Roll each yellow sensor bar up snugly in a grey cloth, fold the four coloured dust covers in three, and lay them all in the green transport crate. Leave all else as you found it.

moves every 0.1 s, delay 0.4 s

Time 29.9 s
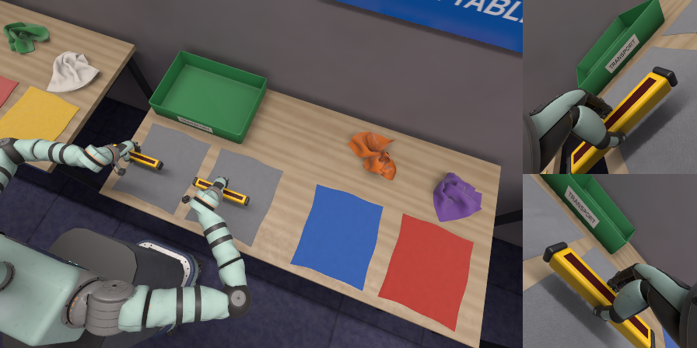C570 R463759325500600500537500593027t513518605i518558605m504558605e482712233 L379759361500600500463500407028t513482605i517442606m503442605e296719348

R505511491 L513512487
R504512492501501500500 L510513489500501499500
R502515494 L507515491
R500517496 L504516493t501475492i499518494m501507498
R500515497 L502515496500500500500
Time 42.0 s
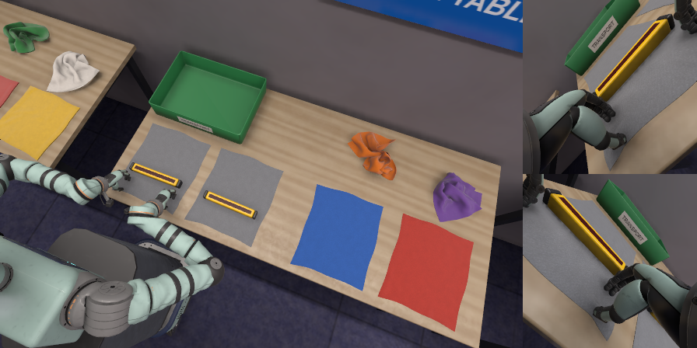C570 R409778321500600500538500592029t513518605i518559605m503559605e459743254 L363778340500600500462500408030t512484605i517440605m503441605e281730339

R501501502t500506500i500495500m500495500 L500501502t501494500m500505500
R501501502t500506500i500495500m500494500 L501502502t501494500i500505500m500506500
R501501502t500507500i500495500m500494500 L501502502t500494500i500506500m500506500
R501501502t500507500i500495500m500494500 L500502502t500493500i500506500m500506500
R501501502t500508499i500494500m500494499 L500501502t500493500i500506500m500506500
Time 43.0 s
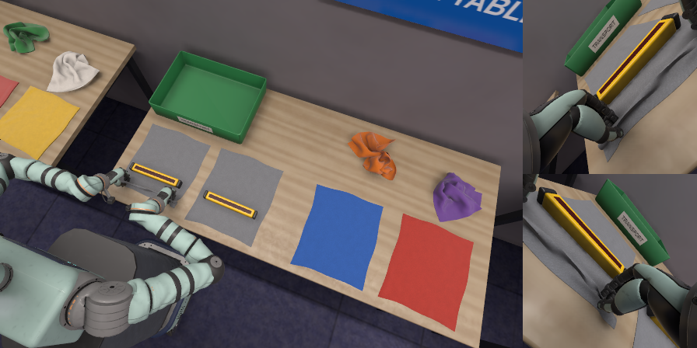C570 R410778323500600500538500592002t512530605i518545606m503545606e459742256 L364778343500600500462500408006t512473605i517454606m503455606e282729340

Rt503526488i497483492m501492495 Lt503478492i499513494m501507496
Rt505535481i496478488m501490493 L499501499t504467484i497520489m501511493
Lt505466482i498522488m501512493
hold
Rm500490494
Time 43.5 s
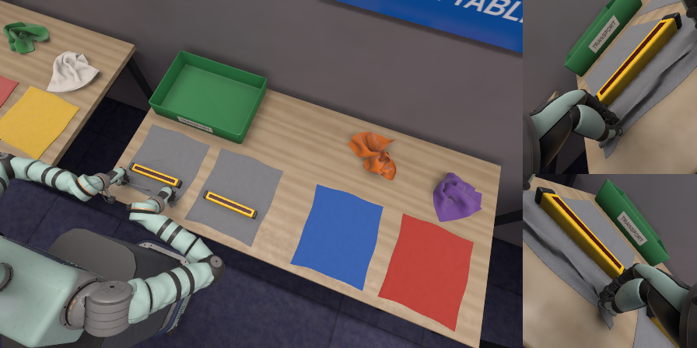C570 R410777324500600500538500592000t512533605i519541605m503540605e459742256 L364778343500600500462500408000t512470605i517458605m503459605e282729340

hold
hold
Rt505532482
hold
hold
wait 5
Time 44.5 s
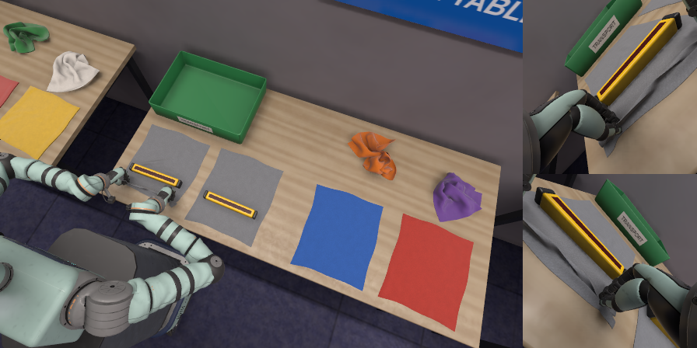C570 R410777324500600500538500592000t512535605i518538604m504540605e459742256 L364778343500600500462500408000t513469605i518458605m504459605e282729340

R501498500 L499498499
R501494500 L500494500
R502489502 L500489501
R502486503500500501500t506533482 L501485502
R502485505497499502500 L502485504497500501500
R503485507494499502500t507526485 L503486506494500502500
R503487509493500502500 L503488509493500503500
R504489510493500503500 L504489511493500503500
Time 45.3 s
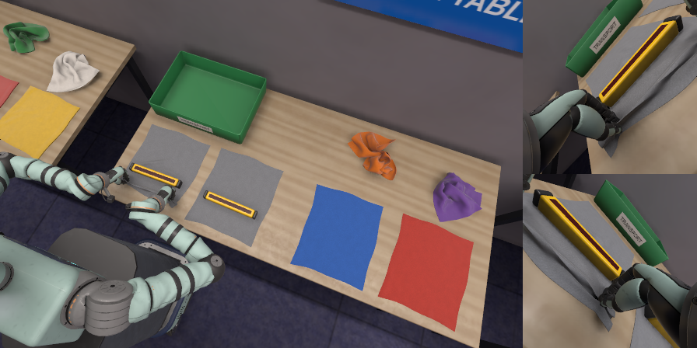C570 R411775325500600500538500592000t510536604i517535603m504541605e460741257 L364775344500600500462500408000t513469605i518458605m504460605e282728341

R505490511493500503500t503501500i500504502m500499499 L505489512492500503500
R505491512492500503500 L505490512492500503500
R505492513492500503500t503502500i500502501 L505492513493500503500
R506494514493500503500t503506498i499497499m500496498 L505495514493500503500
R506497514492500503500t502503498i500498499m500497498 L505498514492500503500
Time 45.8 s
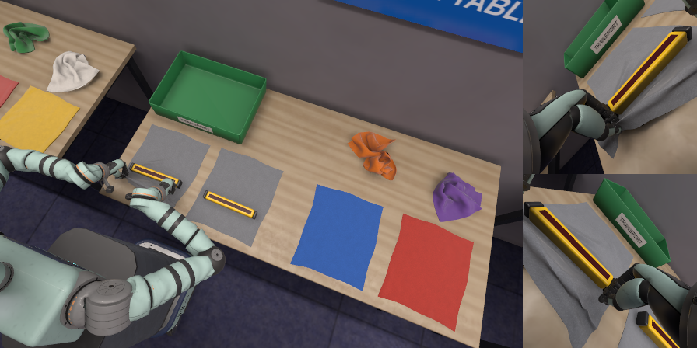C570 R413768329495599488537513592000t510541603i517535603m504541605e460737264 L366768348495599488462487408000t513469605i518458605m504460605e285722345

R505499514492500503500t501498500i501501501m499499499 L506499514491500503500
R505500514492501504500t501497500i501503501 L506500514491500504500
R506501514491501504500i501503501 L505500513492500504500
R505503512491500504500m500499500 L505502512491500504500
R504504510491500503500t501500500i501501501 L504504511491500503500
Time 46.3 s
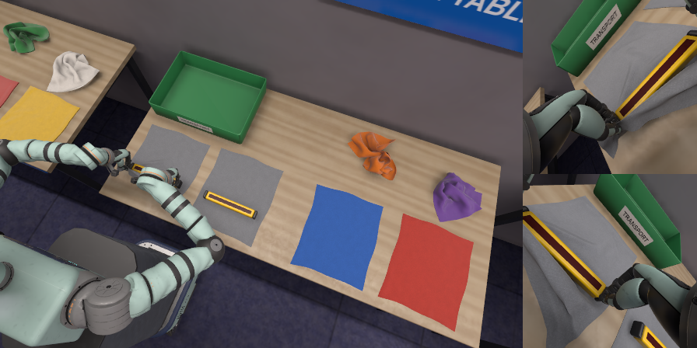C570 R415766336490596475536527589000t510540603i518538604m503543606e460733271 L369766355490596475463473411000t513469605i518458605m504460605e289718347

R503504508493500503500 L503505508493500503500
R502503505495500502500t500499500i501502501 L502503505495499502500
R501501502498500501500t500498500 L501501502
Ri501503501 L500499500500500500500
Rt500499500i501502501
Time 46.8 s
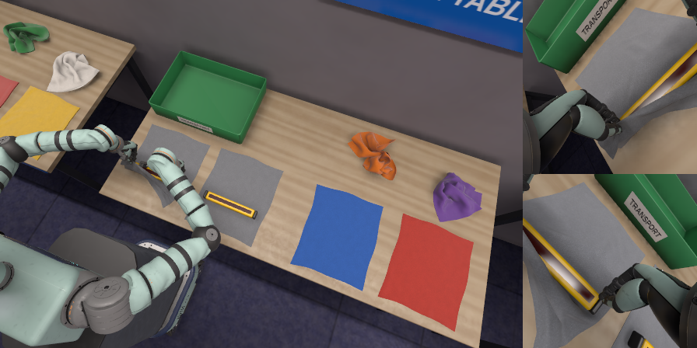C570 R418768343482588457534547581000t510540602i519539605m502543606e456729279 L372768362482588457466453418000t513469605i518458605m504460605e298716349

hold
R500498498
R498496495502500499500t500493501i502506502m499505500
R495494491505500497500t499483502i502516503m499515502
R492491485508500496500t499476502i501525503m499520501
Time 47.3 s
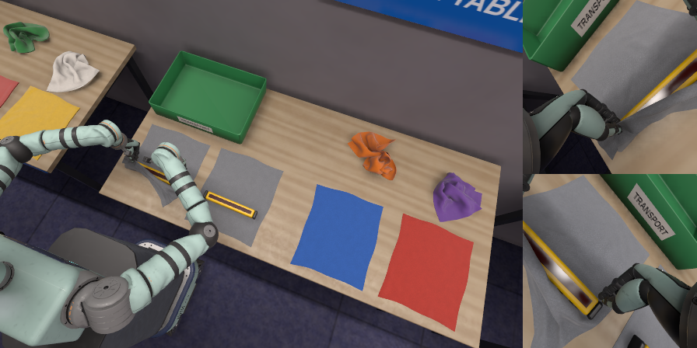C570 R419769344480587454533550580000t510539602i519539605m502543606e455728280 L372769363481587454467450420000t513469605i518458605m504460605e299716349

R490491481510500495500t500480501i500516500m500513500
R489494480512500495500t501488500i500513499m501510499
R489497481512500495500i499506498m502504499
R489500482512500495500t502499500i498504498
R489502482513500495500m501501499
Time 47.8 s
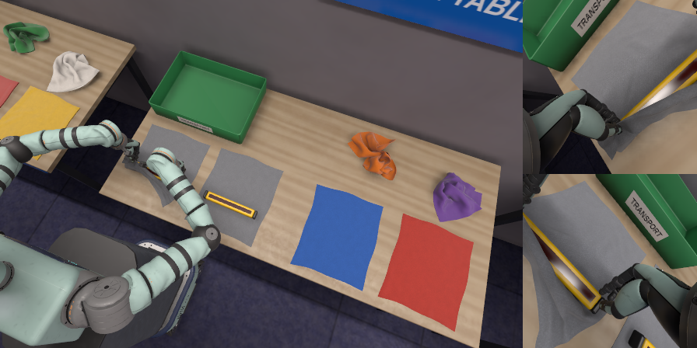C570 R416767340485591463535540584022t510522604i521555608m501558607e458729275 L372769363481587454467450420000t513469605i518458605m504460605e299716349

R489503483512500495500
R490504484511500495500i499500500
R490507484509499496500i499500500
R490511485507499497500t501501501m500499500
R493516489504500498500
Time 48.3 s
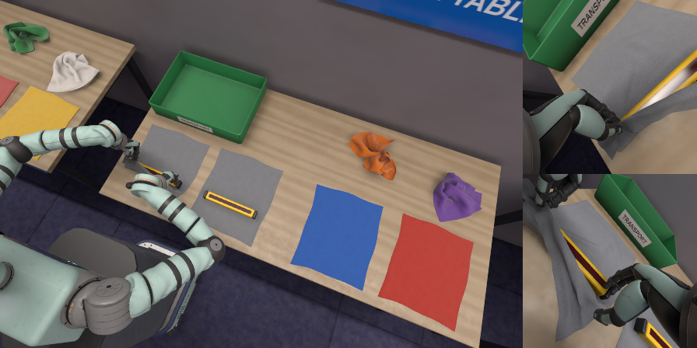C570 R411767331495599486538515591036t512515604i519564606m503564606e460735267 L372769363481587454467450420000t513469605i518458605m504460605e299716349

R496518493502500499500
R498515496501500500500
R499511498
R499505499
hold
